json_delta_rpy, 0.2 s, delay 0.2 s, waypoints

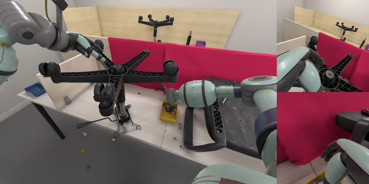R 577 -496 117, 54 -10 -84, -5 -99 9, 57, tips 15 13 124, 23 86 125, 7 84 125, -10 40 65. L 562 -80 487, 0 -72 -69, -100 -1 0, 72, tips 15 -3 124, 24 -90 125, 6 -90 125, -10 -40 66. Camera 127 -36 646, 71 -32 -63, -41 -91 1

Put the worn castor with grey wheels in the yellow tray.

{"right": {"position": {"x": 17.2, "y": -15.0, "z": 27.0}, "rotation": {"roll": 2.3, "pitch": -1.3, "yaw": 3.2}, "grip": 0.67, "thumb": {"thumb_x": -0.3, "thumb_y": -5.2, "thumb_z": 0.2}, "index": {"index_x": -0.1, "index_y": 0.4, "index_z": 0.0}, "middle": {"middle_x": 0.0, "middle_y": 2.4, "middle_z": 0.5}, "ring": {"ring_x": 0.0, "ring_y": -0.3, "ring_z": 1.6}}, "left": {"position": {"x": 0.5, "y": 0.3, "z": -0.3}, "rotation": {"roll": -0.4, "pitch": 0.1, "yaw": 0.1}, "grip": 0.76, "thumb": {"thumb_x": 0.5, "thumb_y": 0.3, "thumb_z": 0.7}, "index": {"index_x": 0.0, "index_y": -0.2, "index_z": 0.0}, "middle": {"middle_x": 0.1, "middle_y": 0.4, "middle_z": 0.0}, "ring": {"ring_x": 0.0, "ring_y": 0.0, "ring_z": 0.1}}}
